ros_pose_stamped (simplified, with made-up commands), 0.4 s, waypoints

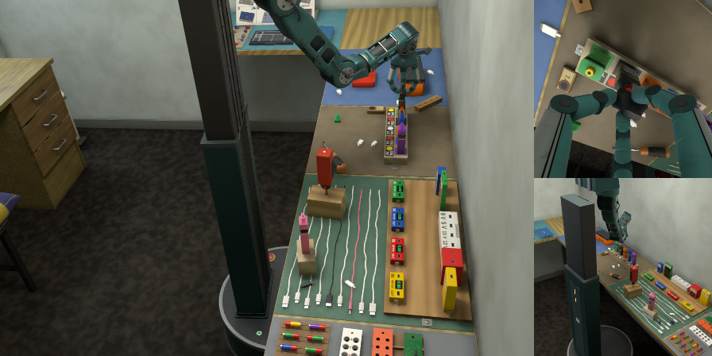R 452 330 162, 1 0 -100, -9 -100 0, 22, tips 0 -17 152, 18 10 152, -18 10 152. Base. Camera 263 -1433 1148, -15 78 -61, 99 11 -10
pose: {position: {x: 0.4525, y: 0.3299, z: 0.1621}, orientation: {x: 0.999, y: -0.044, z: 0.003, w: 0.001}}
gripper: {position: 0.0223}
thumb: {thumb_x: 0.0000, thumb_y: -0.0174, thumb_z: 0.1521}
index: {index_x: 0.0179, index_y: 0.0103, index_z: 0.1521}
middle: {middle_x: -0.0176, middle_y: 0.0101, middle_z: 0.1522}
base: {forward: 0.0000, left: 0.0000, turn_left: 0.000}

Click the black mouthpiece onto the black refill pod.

pose: {position: {x: 0.4515, y: 0.3289, z: 0.1570}, orientation: {x: 0.999, y: -0.044, z: 0.003, w: 0.000}}
gripper: {position: 0.0073}
thumb: {thumb_x: 0.0000, thumb_y: -0.0113, thumb_z: 0.1496}
index: {index_x: 0.0049, index_y: 0.0054, index_z: 0.1462}
middle: {middle_x: -0.0046, middle_y: 0.0052, middle_z: 0.1466}
